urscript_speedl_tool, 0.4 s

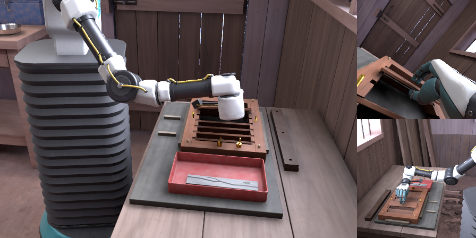R 168 521 1115, 8 79 61, 10 -61 78, 20, tips 15 27 124, 23 63 125, 6 62 126, -10 40 66, -22 39 59. Base. Camera 603, 1 46 89, 100 -1 0

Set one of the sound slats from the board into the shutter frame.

speedl(in_tool([0.000, 0.003, -0.005, 0.00, 0.00, 0.00]), a=5)
rq_move(243)
set_thumb([0.000, 0.014, 0.000])
set_index([0.000, -0.016, 0.000])
set_middle([0.000, -0.020, 0.000])
set_ring([0.000, 0.000, 0.000])
set_little([0.000, 0.000, 0.000])
set_base([0.000, 0.000, 0.000])
